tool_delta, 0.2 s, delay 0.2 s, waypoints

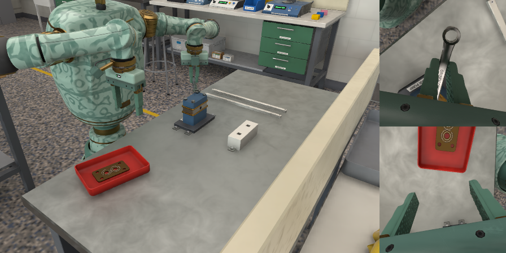R -182 418 808, 0 100 0, -83 0 56, 74. L 18 503 1233, -1 100 -1, 100 1 8, 12. Base. Camera 629, 0 51 86, 100 0 0

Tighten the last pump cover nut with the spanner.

R500500500501500499500 L508494501499500496488 B500500500
